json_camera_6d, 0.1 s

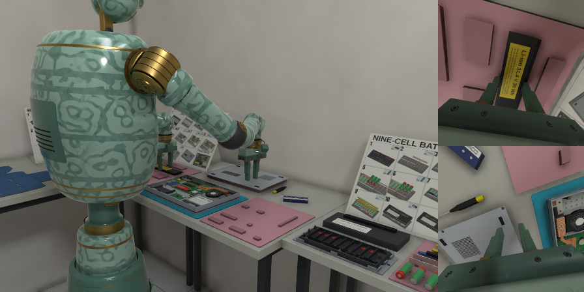R 128 121 1457, -2 98 21, -77 12 -62, 32. L -250 95 1720, -1 98 22, 71 -15 69, 47. Base. Camera 506, 1 -97 -22
{"right": {"position": [0.128, 0.121, 1.457], "rotation": [0.636, 0.175, -0.751, -0.771, 0.125, -0.624], "gripper": 0.032}, "left": {"position": [-0.250, 0.095, 1.720], "rotation": [-0.709, -0.161, 0.687, 0.705, -0.152, 0.692], "gripper": 0.047}, "base": [0.000, 0.000, 0.000]}

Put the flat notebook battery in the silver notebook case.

{"right": {"position": [0.146, 0.127, 1.462], "rotation": [0.737, 0.155, -0.658, -0.676, 0.160, -0.720], "gripper": 0.032}, "left": {"position": [-0.250, 0.096, 1.720], "rotation": [-0.709, -0.161, 0.687, 0.705, -0.152, 0.692], "gripper": 0.037}, "base": [0.000, 0.000, 0.000]}
